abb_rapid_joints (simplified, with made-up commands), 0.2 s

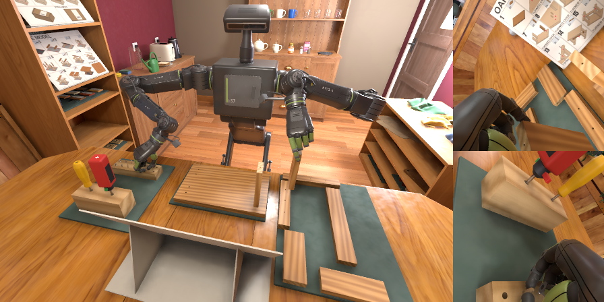R joints 84 65 -106 125 33 -89 100, 436 -342 816, 1 -19 -98, 83 -55 11, 0, tips 17 37 106, 19 57 108, 6 44 74, -10 40 66, -22 39 59. L joints 86 55 -66 130 60 -109 58, 425 245 1000, -1 29 -96, -100 -1 1, 37, tips 16 -11 124, 15 -82 126, 6 -44 67, -10 -42 59, -22 -41 54. Torso joints 349. Base. Camera 1055 164 1397, -81 -20 -56, -24 97 0
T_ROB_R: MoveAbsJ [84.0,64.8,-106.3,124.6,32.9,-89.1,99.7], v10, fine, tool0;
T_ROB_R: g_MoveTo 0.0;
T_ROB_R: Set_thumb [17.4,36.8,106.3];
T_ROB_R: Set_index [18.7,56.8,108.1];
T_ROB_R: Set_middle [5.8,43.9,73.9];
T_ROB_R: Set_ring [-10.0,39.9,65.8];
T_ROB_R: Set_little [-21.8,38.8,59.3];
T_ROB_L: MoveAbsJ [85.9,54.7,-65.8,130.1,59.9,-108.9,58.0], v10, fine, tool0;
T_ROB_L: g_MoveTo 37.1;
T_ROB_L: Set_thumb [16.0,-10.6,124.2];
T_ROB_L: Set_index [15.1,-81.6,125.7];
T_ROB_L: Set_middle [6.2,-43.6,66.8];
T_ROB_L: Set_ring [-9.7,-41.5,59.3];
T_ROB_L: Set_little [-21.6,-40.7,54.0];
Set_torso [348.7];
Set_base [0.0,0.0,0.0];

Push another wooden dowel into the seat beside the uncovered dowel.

T_ROB_R: Set_thumb [17.4,35.7,106.3];
T_ROB_R: Set_index [19.3,53.1,107.9];
T_ROB_R: Set_middle [5.7,44.2,73.7];
T_ROB_R: Set_ring [-10.1,40.2,65.0];
T_ROB_R: Set_little [-21.5,38.8,59.4];
T_ROB_L: MoveAbsJ [86.0,54.7,-65.7,130.1,60.0,-108.9,58.0], v10, fine, tool0;
T_ROB_L: g_MoveTo 22.6;
T_ROB_L: Set_thumb [16.2,-16.4,123.9];
T_ROB_L: Set_index [15.3,-75.2,125.1];
T_ROB_L: Set_middle [6.2,-43.7,66.7];
T_ROB_L: Set_ring [-9.8,-41.6,59.1];
T_ROB_L: Set_little [-21.3,-40.7,53.9];
Set_base [-0.1,-0.1,0.0];
